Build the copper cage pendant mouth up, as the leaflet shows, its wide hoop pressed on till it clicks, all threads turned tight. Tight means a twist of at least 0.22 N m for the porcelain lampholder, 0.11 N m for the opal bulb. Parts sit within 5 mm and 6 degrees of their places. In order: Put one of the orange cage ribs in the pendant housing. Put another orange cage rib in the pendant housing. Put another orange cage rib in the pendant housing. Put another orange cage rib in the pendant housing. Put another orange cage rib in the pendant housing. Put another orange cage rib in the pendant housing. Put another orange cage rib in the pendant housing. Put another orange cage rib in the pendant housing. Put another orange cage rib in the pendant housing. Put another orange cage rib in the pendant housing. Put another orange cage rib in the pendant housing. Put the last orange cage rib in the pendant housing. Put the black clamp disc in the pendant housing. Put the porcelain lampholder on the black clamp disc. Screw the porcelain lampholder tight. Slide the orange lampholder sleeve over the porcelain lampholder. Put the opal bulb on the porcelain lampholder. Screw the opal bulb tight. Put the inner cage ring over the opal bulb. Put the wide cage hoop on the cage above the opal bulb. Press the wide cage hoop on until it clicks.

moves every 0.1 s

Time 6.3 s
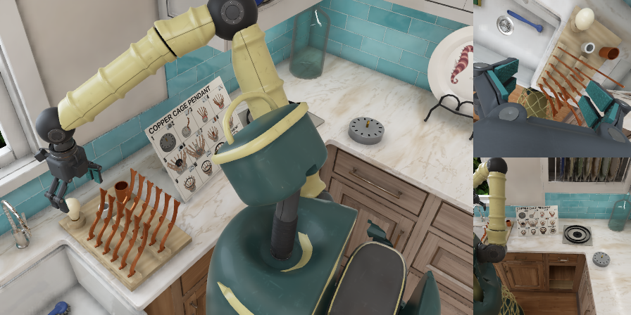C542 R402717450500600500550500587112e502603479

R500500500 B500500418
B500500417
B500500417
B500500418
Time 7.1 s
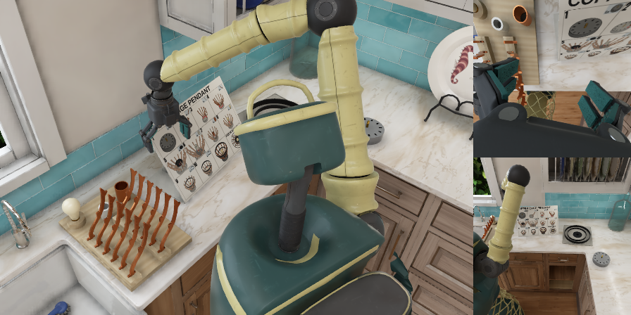C542 R455717505500600500585500553112e557603484

B500500432
B500500438
R499500499 B500500443
B500500449
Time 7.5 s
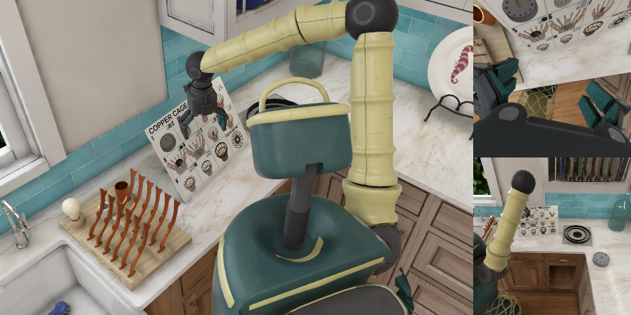C542 R479717517500600500592500539112e579603478

B500500456
B500500464
R498500499 B500500472
B500500480
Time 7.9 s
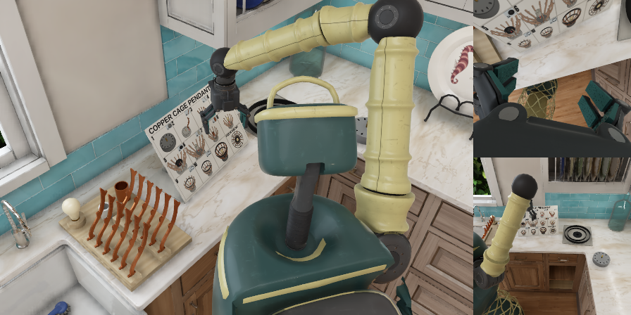C542 R496717523500600500596500527112e591603473

B500500488
R498500500
hold
R499500500
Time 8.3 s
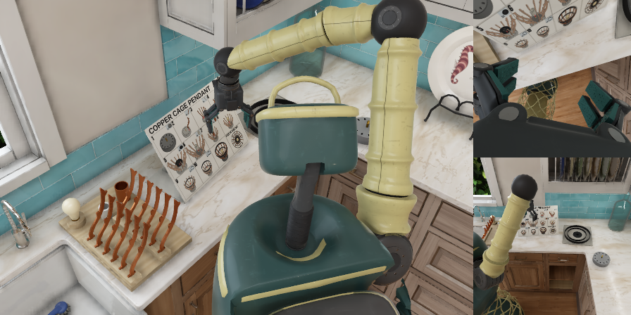C542 R498717524500600500597500526112e592603472

hold
hold
R496500494500502500460
R491500487500504500460
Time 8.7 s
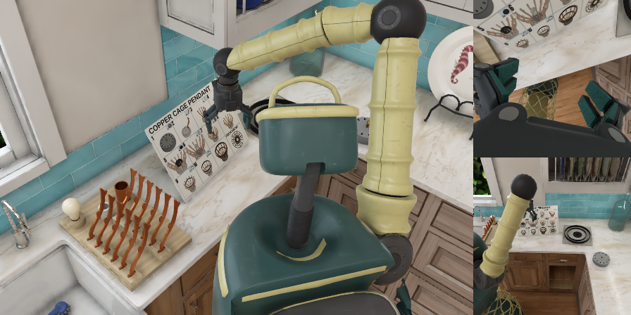C542 R497717522500600500597500524106e591603472

R484500475500507500460
R478499464500510500460
R472499454500514500460e472484471
R468500447500517500466e467484466
